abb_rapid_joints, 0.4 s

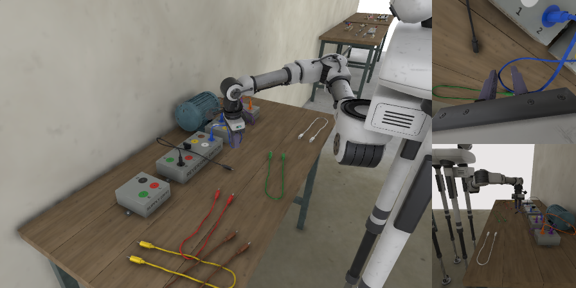R joints 69 106 -91 120 -81 89 3, 651 -95 89, -2 -15 -99, 73 -68 9, 28. Torso joints 593. Base. Camera 229 742 646, 44 -73 -52, -86 -52 0
MoveAbsJ [69.2,106.3,-90.6,119.6,-80.8,88.6,2.9], vmax, fine, tool0;
g_MoveTo 27.6;
Set_torso [592.7];
Set_base [0.0,0.0,0.0];

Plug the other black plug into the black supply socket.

MoveAbsJ [70.6,107.7,-88.0,123.9,-78.5,89.2,6.1], vmax, fine, tool0;
g_MoveTo 28.2;
